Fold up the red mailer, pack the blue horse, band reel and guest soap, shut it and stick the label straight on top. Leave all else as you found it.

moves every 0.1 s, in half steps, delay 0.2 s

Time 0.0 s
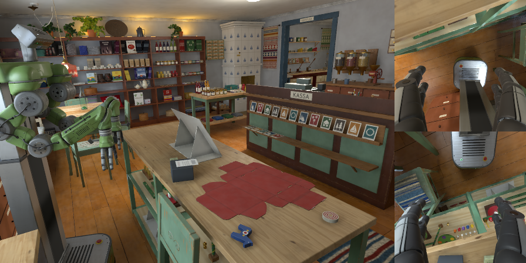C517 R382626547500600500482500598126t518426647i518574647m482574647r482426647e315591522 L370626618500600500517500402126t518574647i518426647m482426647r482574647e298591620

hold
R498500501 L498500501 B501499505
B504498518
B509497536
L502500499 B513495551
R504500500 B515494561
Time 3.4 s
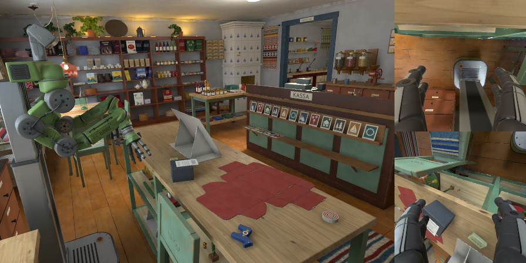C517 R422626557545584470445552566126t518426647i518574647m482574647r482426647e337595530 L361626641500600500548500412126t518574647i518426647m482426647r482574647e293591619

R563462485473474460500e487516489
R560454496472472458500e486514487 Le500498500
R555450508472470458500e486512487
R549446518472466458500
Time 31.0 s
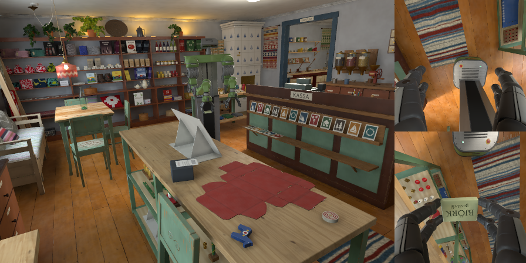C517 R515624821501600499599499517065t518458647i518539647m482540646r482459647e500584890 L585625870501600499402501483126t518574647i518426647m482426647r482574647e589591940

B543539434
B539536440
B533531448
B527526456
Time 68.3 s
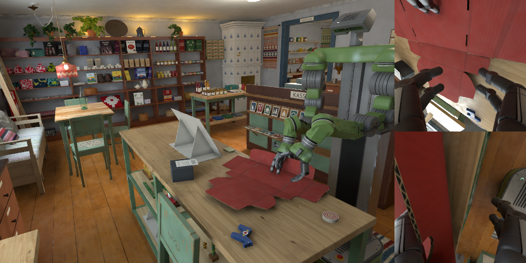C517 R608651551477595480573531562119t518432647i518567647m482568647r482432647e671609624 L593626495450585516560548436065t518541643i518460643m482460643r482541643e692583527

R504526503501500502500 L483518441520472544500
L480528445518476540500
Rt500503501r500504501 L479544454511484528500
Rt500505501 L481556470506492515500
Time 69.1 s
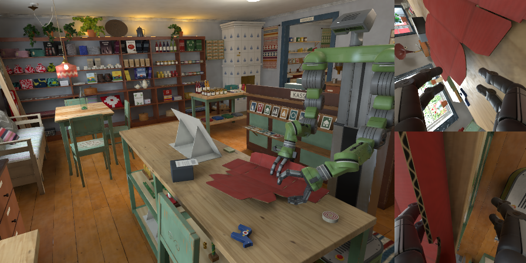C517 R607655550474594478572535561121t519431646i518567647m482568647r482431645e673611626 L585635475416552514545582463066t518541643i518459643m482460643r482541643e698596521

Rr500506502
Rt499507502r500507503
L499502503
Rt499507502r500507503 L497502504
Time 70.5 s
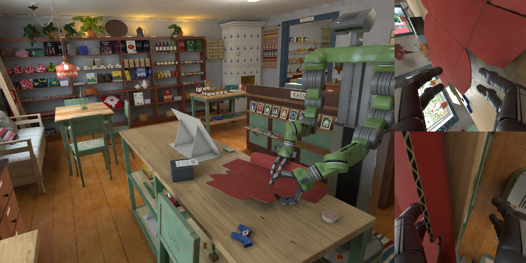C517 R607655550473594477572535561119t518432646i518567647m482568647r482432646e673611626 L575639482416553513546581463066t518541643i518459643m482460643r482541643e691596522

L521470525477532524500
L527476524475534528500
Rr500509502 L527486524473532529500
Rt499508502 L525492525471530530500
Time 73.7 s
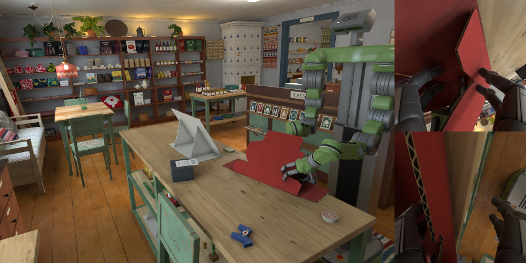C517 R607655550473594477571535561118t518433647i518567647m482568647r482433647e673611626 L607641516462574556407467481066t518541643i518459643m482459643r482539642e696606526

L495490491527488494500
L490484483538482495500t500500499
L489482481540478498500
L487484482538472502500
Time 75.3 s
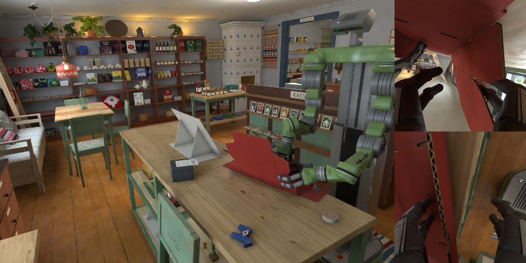C517 R605651559478596481572529563114t518438648i518567647m482568647r482438648e673610628 L593632503422529556449523417065t518541642i518459643m482459642r482541643e701607523

R481498568508500491500 L576500439
R500498546509504492500 L561500457497502499500m500501500
R521498534508508493500 L539502480494504497500
R543498531506512494500 L524502498488508495500
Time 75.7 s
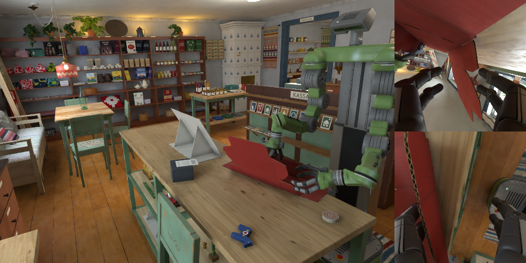C517 R600650575485598485573522564118t518433646i518567647m482568647r482433647e673609630 L606632492421528554452526416065t518541642i518459643m482458643r482541642e705607520

R561498530505514493500 L518502504482510492500
R577498528505518493500 L516502505478514489500
R589498528505522493500 L515506506473518485500
R576500521504518495500 L511506503468520484500
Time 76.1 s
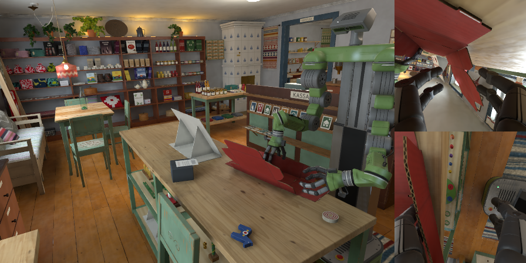C517 R607649581488599491579515559119t518433646i518567647m482568647r482432647e678608633 L612632489424535555449521417065t518541642i518459643m482459643r482541642e706606519

R541502511 L509508504464522481500
R507504475500502500500 L506510503462522482500
R486506425497500504500 L505510504461522480500
R480504394494500506500 L505512504461522480500
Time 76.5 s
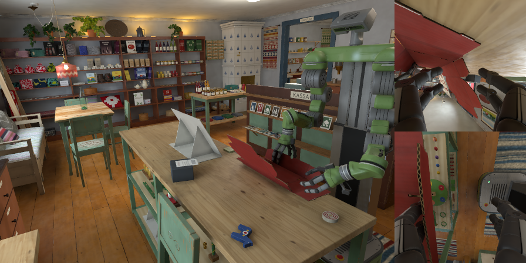C517 R621648586490599494586512550119t518433646i518567647m482568647r482432647e686605641 L614634490437555555439509421065t518541642i518459643m482459643r482541642e703603518

R481502393495500507500 L503512505461522480500
R486504418 L503512505464522481500
R491508455497500504500 L504510507464522481500
R495520482 L504510507461524480500
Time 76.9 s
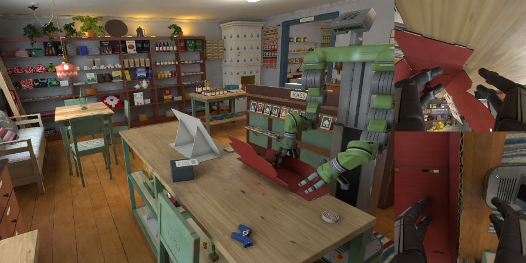C517 R617649567487599493586515549119t518433646i518567647m482568647r482432647e676606631 L615637489455577545427497432065t518541642i518459643m482459643r482541642e699601518

R498534497 L502512508461522480500
R501534502 L502510508471516484500
R503528505 L500506504486508492500
Rt500501501r500503501
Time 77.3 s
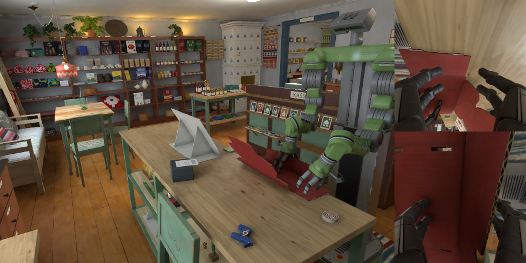C517 R615652560484598491585518549119t518432646i518567647m482568647r482431646e673607627 L615640489473592527416492446065t518541642i518459643m482459643r482541642e694600521

Rt500502502r500505501 L500504500500500500500
Rt500503502
Rr500505502
Rt500503502
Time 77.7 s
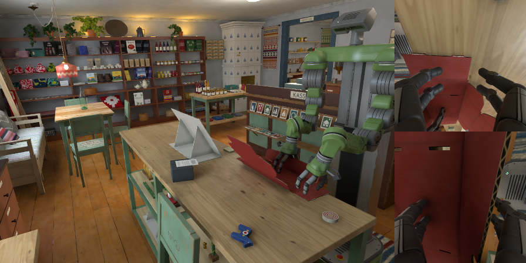C517 R615653560482598489585521549120t518431646i518567647m482568647r482430646e674608628 L615641490477595522414491450065t518541642i518459643m482459643r482541642e692599522

R503522505504498491500r500505502 L481512511500502500500
Rt500504502 L446528526502508499500
Rr500506502 L430534539502512499500
L440528545498510501500
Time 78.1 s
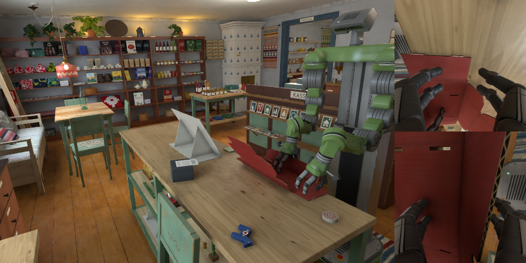C517 R615653560481598489585522549120t518431647i518567647m482568647r482431646e675608628 L614642490477595523414491450065t518541642i518459643m482459643r482541642e692600522

Rt500504501r500506502 L481508548497506502500
L532484549493502504500
L555472554489500504500
L552472567484498504500r500499501
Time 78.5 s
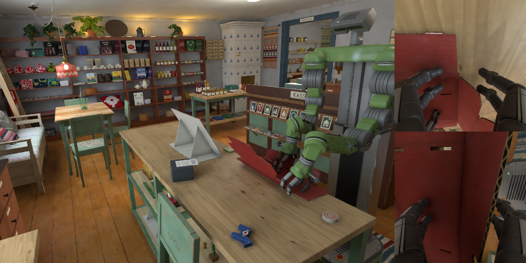C517 R615653559481597489584522549119t518432647i518567647m482568647r482432646e675608629 L604646500480595523410491457065t518541642i518459642m482459643r482541642e688601526

Rt500504501r500506502 L525482578484498500500
R503522505 L493494585484498495500
Rr500507502 L466506574488500495500r500497500
L453516556495500496500
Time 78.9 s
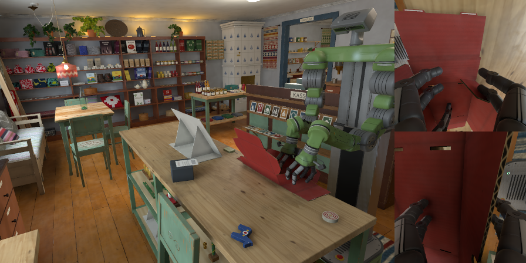C517 R615653560481598489585522549120t518432646i518567647m482568647r482431646e675608628 L612641511477596513411484457066t518541642i518459642m482459643r482543643e696604534

Rt500505502r500507502 L462518535
L483510514
Rr500507502 L513502490
L545496466500500500500
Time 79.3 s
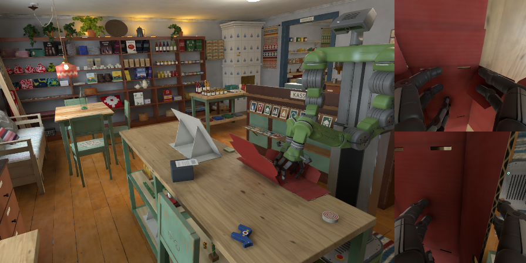C517 R615653559481598489584522549119t518433647i518567647m482568647r482432647e675608628 L604643524480598508411485457066t518541642i518459642m482459643r482540643e691603538

L564498443498500492500r500501500
L566506430494500478500
L559512430493500467500
Rt500505501 L556514436493500463500r500501500
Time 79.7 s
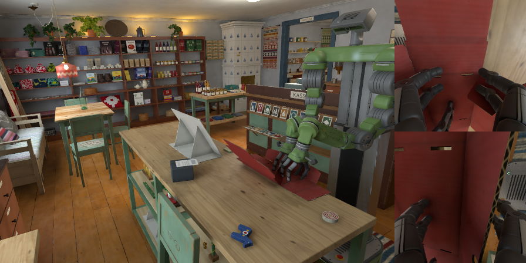C517 R615653560481598489584522549119t518432647i518567647m482568647r482432647e675608628 L611642517481598507411486457066t518541642i518459642m482459643r482540643e696604537

L558512449493500467500
L566510467494500473500
L577508494496500481500
L584504524497500490500
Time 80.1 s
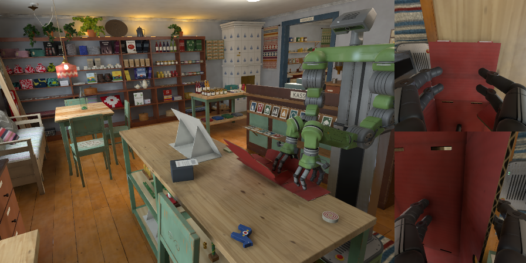C517 R615653559481598489584522549118t518433646i518567647m482568647r482433647e675608628 L626645502507600502410507457066t518541642i518459642m482459643r482540643e694599533

L563504552
L521502578
L476496567503500501500
L445486524503500505500
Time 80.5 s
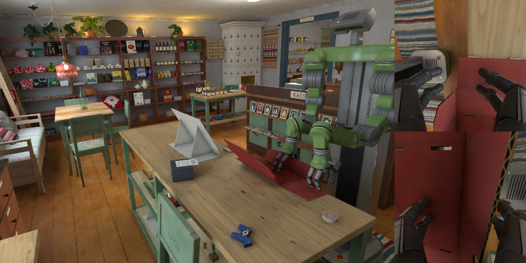C517 R615653559481598489584522549119t518432646i518567647m482568647r482432646e675608628 L639645506512599500410511457066t518541642i518459642m482459643r482541643e704599538

Rr500508502 L426478496503498514500
L421474494505500525500
Rt500504502 L426478516509500527500
L434490546511500524500
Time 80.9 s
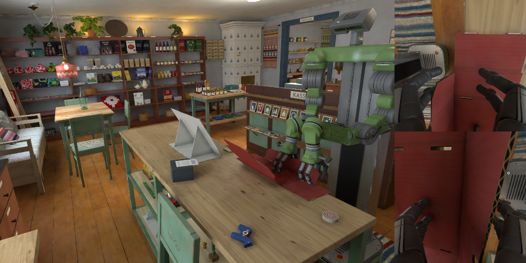C517 R615653559481598489584522549119t518433646i518567647m482568647r482432646e674608628 L629643514508600501410508457066t518541642i518459642m482458643r482541643e699597538

L455502567514500513500
L480514571517500502500m500502500
L496516558514498497500
L502512529m500501500
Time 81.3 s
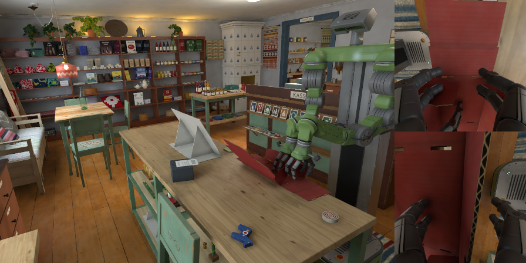C517 R615653559481598489585522549119t519433647i518567647m482568647r482433646e675608628 L615640521493599509410497457066t518541642i518459642m482458643r482541643e694598538

L504506507502500499500
hold
hold
hold
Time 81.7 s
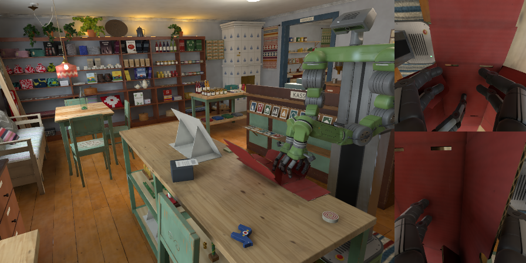C517 R615653559481598489584522549119t518433647i518567647m482568647r482433646e675608628 L615642529495599515410502457066t518541642i518459642m482460643r482541643e693598539

hold
L503502501m500499499r500501500
hold
Lm500498500
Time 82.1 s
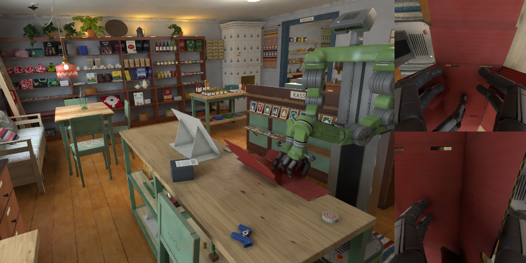C517 R615653559481598489584522549119t518433647i518567647m482568647r482433646e675608628 L615642528495599515410502457066t518541642i518459642m482460643r482541643e693598539

Rr500507503
hold
hold
L518484467502486495500t500496495i500505493m500505493r500495493
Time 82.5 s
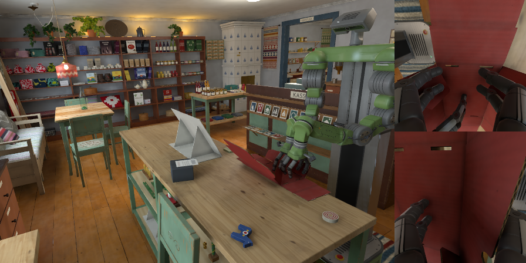C517 R615653559481598489584522549119t518433647i518567647m482568647r482432647e675608628 L615642528495599515410502457066t518541642i518459642m482459642r482541643e694598539

L533468433504470486500t500492490i500510488m500510488r500489488
L539470430506462483500t500489493i500505500m500505500r500495500
R505520504r500508502 L538482444508458482500t500488498i500516498m500516498r500484498
R504502507 L535490460507454480500t500481495i500528492m500528492r500473492
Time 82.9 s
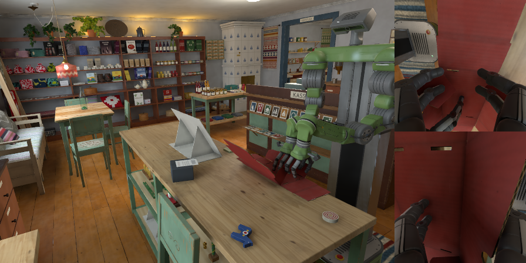C517 R615653560481597488584522549119t518433647i518567647m482568647r482432647e675608628 L619638520498599516417508445052t518535636i518467635m482467634r482533635e694593535

R499484514t500504501e474496471 L534494467506452478500t500507501i500499493m500499493r500501493e477454472
R480482546505506493500r500507501 L534494471506454478500t500509497i500491495m500491495r500509495
R463490573503514496500t500499500r500501500 L536494475506452478500t500508497i500488499m500487499r500512499
R464502571501512497500t500497499r500495498 L538498478506452478500t500491497i500504500m500503500r500496500
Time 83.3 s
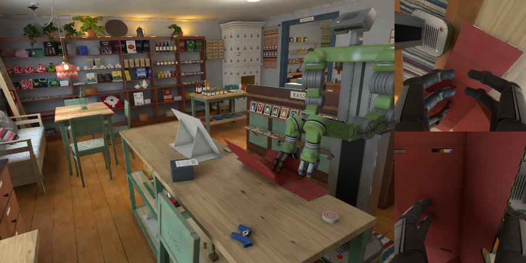C517 R615651560483598490585519549116t518435648i518567647m482568647r482437648e674608628 L625636511505597522438521424020t518521633i518485631m482485631r482516631e694586532

R473508550502508499500r500493498 L536500482507452480500t500495499i500502500m500502500r500498500
R482524526t500498499 L536504482507452480500t500502500i500496500m500497500r500503500
R492536509 L535508480509452479500i500494500e479490466
R497528502 L536514482509452479500e479502466
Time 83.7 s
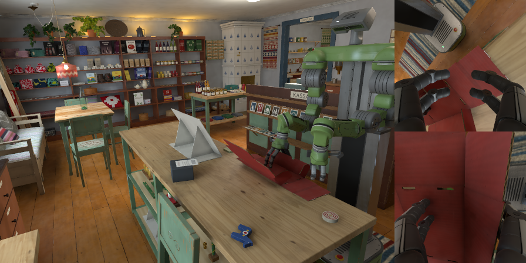C517 R606650574485599492589517542118t518434647i518567647m482568647r482435647e675608630 L633634506511594531478533408033t518525631i518476631m482475631r482525631e695577528

R502524503 L534520483506454478500i500498500e481508467
L531526485506452478500r500501500e484510468
Re478494481 L530530488508452477500e487518468
R502520503503500494500t500503501r500503501 L532534491509452479500
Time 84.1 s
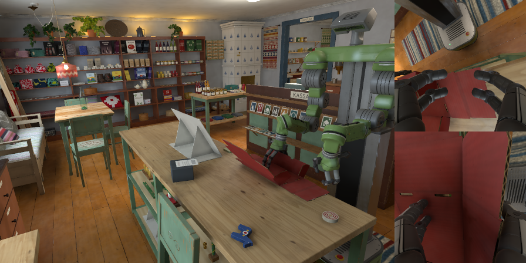C517 R606653574482598491588520542121t518431646i518567647m482568647r482431646e676610631 L640637502513590541516539409044t518530631i518470631m482470630r482530631e696578524

Rr500503502 L531534494505456481500
Rt500503501 L521524497504472486500
hold
L502502503
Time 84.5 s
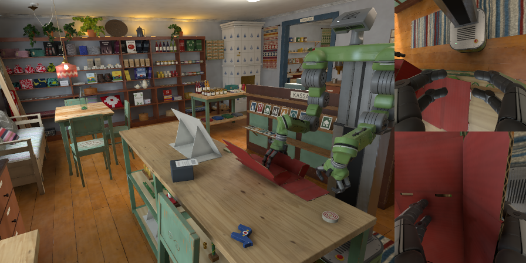C517 R605653574481598491588521542120t518431646i518567647m482568647r482431646e676609631 L646644499511586550551538423045t518530631i518470631m482470630r482530631e698580522

Rt500504502r500504502
hold
R506520506505498493500 L508500509500498500500
R508520509 L515500514500496500500
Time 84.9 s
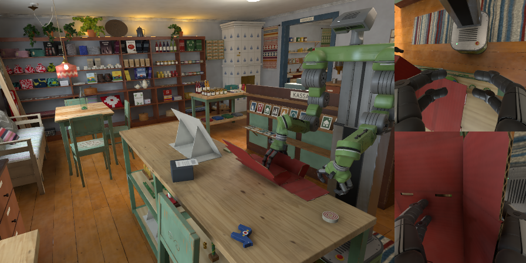C517 R605652574481598490588521542120t518432646i518567647m482568647r482432647e676609631 L646644499511586551552538424045t518530631i518470631m482470630r482530631e698580521

R509520511504496491500r500504501 L521502518498494501500e503516501
R511520512504494491500t501505501r500505501 L524502519500494500500e504518503
R511520512505494493500r500506501 L521502518500496500500
R510518510505496493500t501508502r500508502 L518500515500496500500
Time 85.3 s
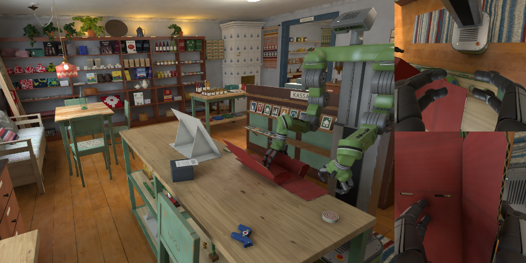C517 R606653575481598490587521544121t518430646i518567647m482568647r482430646e677609632 L648644501509586550554538425045t518530631i518470631m482470630r482530631e701581524

Rr500510502 L513502511
R509516508t500510503r500511503
Rt500511503r500512503
Rt500512503
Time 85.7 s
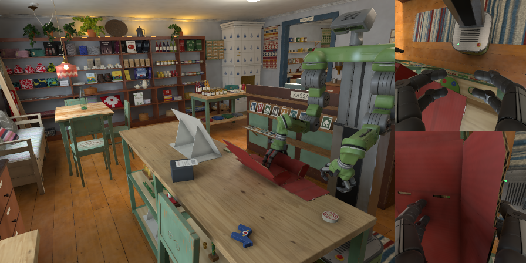C517 R606653575482598490586521547123t519428645i518567647m482568647r482429645e677610633 L651644503508586551556538427045t518530631i518470631m482470630r482530631e705582527

R508518507503500494500t500512503r500512504
Rt500513503r500513504
Rt500513503 L504500507
Rt500513503
Rt500513503r500513503 L504502507
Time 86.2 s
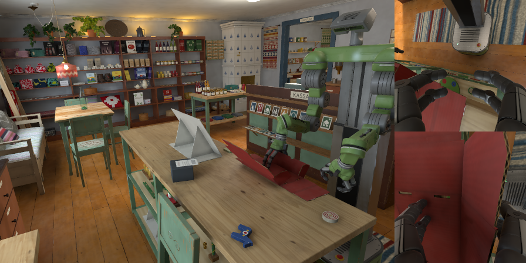C517 R606653576482598490586521547121t518430646i518567647m482568647r482430646e677610633 L651644503508586551556538427045t518530631i518470631m482470630r482530631e705582527

Rt500513503
Rr500513503
Rt500513503r500513503
R512508505 L501500502
R515490498t500513503r500513503 L497500499500502500500
R533484470503502494500r500511503 L495500496
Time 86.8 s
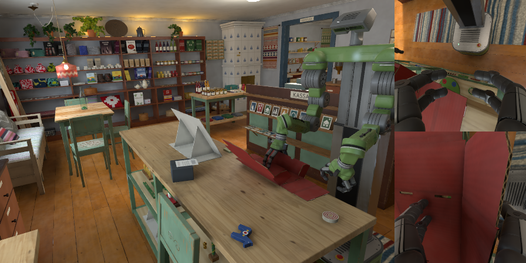C517 R606653576481598490586521547120t518432646i518567647m482568647r482432646e677610633 L651644504508586551556538427045t518530631i518470631m482470630r482530631e705582527

R565488429501506497500t500505501r500505502 L494502494498504501500
R590494408500508500500t500493499r500493499 L498502497
R604500412501506497500t500490498r500490498
R600502432502502495500t500490497r500490497 L505500504
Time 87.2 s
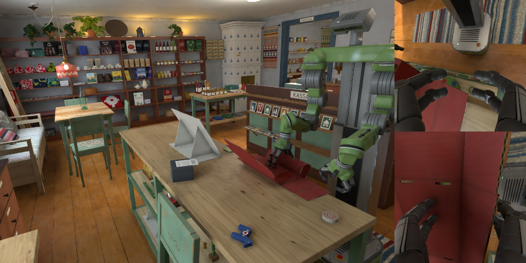C517 R613650569483598491587519545107t518444649i518567647m482568647r482444649e676608631 L650644503509586551555538426045t518530631i518470631m482470630r482530631e703582526

R587502463503500489500
R566500491505498488500
R543500510503494489500t500499500
R525500516501494493500
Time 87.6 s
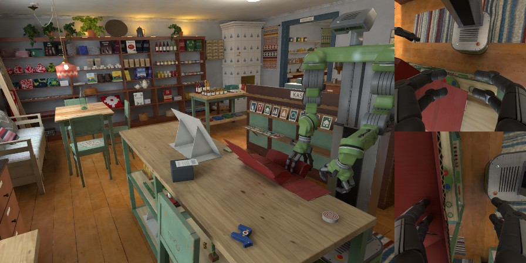C517 R632649554486599494589516543118t518434647i518567647m482568647r482434647e676605628 L649644502509586550554538425045t518530631i518470631m482470630r482530631e703582525

hold
R487500510499498503500
R453500515497500506500
R425500526496500509500
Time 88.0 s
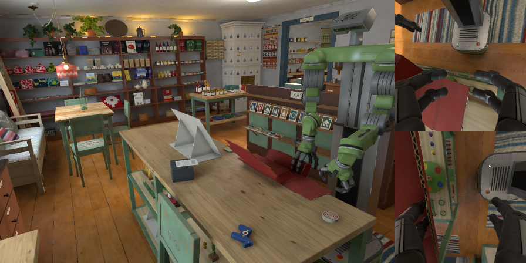C517 R638649556491599495588511546119t518432646i518567647m482568647r482432646e677604630 L649644502509586550554538425045t518530631i518470631m482470630r482530631e703582525

R413502545495500507500
R409502563
R411504575499500503500
R426504569
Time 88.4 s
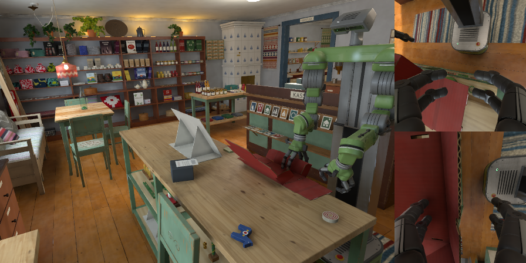C517 R624649561486599492587516546119t518432647i518567647m482568647r482432646e676606630 L649644502509586550554538425045t518530631i518470631m482470630r482530631e703582525

R451508551
R473518529
R490534515
R499534507
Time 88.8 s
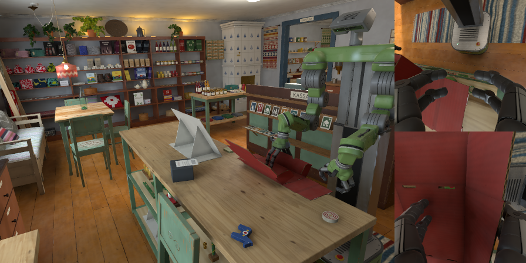C517 R608650574486599492587516546119t518432647i518567647m482568647r482432646e676607631 L649644502509586550554538425045t518530631i518470631m482470630r482530631e703582525

R503526505501500502500
Rt500503501
Rr500504501
Rt500504502r500504502
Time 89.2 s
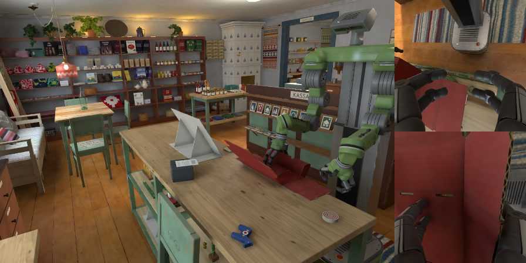C517 R607653575482598490587520546122t518430646i518568647m482568647r482430646e677609632 L650644502509586550554538425045t518530631i518470631m482470630r482530631e703582525

Rr500504502
R505518504t500504502r500504502
hold
Rt500505501r500505502
